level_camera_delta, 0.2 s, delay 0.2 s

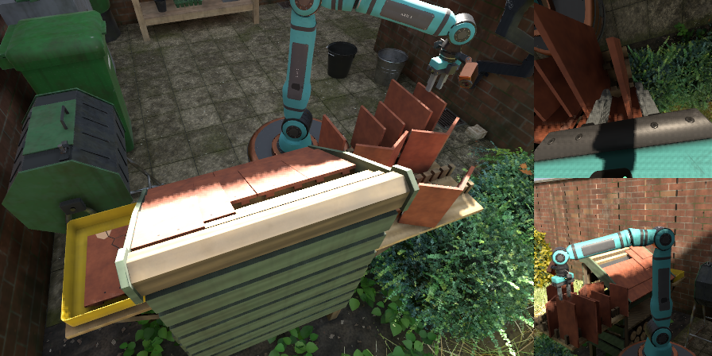R 669 680 1082, 0 100 0, 94 0 35, 42. Base. Camera 1630, 0 75 66, 100 0 0

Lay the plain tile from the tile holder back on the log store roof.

R499547498500500499494 B500500500
